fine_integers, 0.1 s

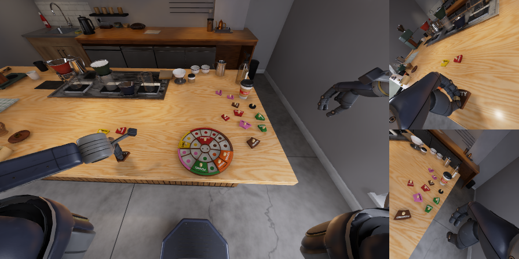R 484 -463 1221, 0 0 -100, 100 0 0, 20, tips 15 29 124, 24 64 125, 6 64 125, -10 40 66, -21 39 60. L 385 341 1025, 0 0 -100, -74 -68 0, 6, tips 15 -35 125, 24 -56 125, 6 -56 125, -10 -40 65, -21 -39 58. Base. Camera 111 2 1530, 65 2 -76, 3 -100 0
48397,-46271,122115,-22200,-22202,15,2019,1500,2909,12404,2363,6427,12526,594,6429,12502,-1003,4016,6635,-2150,3929,5972,38478,34134,102529,28758,-12611,-16,622,1510,-3483,12466,2399,-5635,12532,649,-5576,12543,-966,-4046,6481,-2139,-3883,5840,0,0,0

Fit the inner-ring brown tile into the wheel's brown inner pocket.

48389,-46251,122132,-22210,-22211,15,2008,1513,2904,12402,2360,6420,12497,591,6439,12502,-1011,4093,6604,-2127,3931,5984,38700,33419,102690,28701,-12735,-31,267,1503,-3731,12401,2373,-5574,12496,636,-5484,12486,-969,-4051,6471,-2118,-3884,5829,-6,-9,1
